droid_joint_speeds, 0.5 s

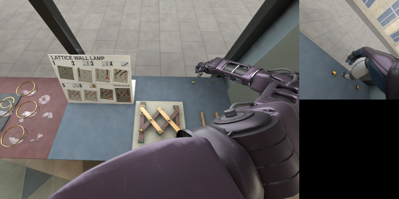R joints 21 72 -50 78 44 -30 50, 448 -495 101, 0 0 -100, 92 -40 0, 28, tips 13 19 105, 20 59 105, 5 60 105, -8 34 55, -17 33 50. Torso joints 808. Base. Head -22 63. Camera 109 -28 709, 42 -17 -89, -38 -92 0

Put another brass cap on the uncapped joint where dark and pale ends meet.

[-0.01, 0.01, 0.02, 0.01, 0.00, -0.01, 0.00, 0.66, 0.000, 0.000, 0.000, 0.000, 0.000, 0.000, 0.000, 0.000, 0.000, 0.000, 0.000, 0.000, 0.000, 0.000, 0.000, -0.082, 0.000, 0.000, 0.000, 0.00, 0.00]
